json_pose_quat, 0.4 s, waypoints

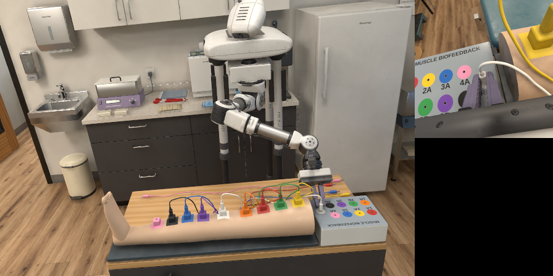R 879 158 965, 74 1 -67, 0 -100 -1, 11. Base. Camera 1872 -174 1712, -91 -4 -42, 0 100 -9
{"arm": {"position": [0.879, 0.158, 0.965], "rotation": [0.006, -0.915, 0.003, -0.403], "gripper": 0.011}, "base": [0.000, 0.000, 0.000]}

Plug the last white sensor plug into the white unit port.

{"arm": {"position": [0.883, 0.157, 0.938], "rotation": [0.005, -0.922, 0.003, -0.387], "gripper": 0.000}}
